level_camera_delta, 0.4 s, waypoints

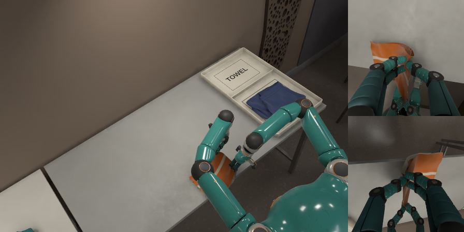R 196 1438 851, -26 96 5, -75 -17 -64, 0, tips 0 -7 144, 12 6 146, -12 7 146. L 117 1441 953, -14 99 -9, 78 17 61, 0, tips 0 8 144, 12 -7 146, -12 -6 146. Base. Camera 2367, -6 77 63, 100 7 0

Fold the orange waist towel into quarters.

R523528517497499505500t500506497i500496498m500495498 L523528518497500505500t500487493i500510496m500510495
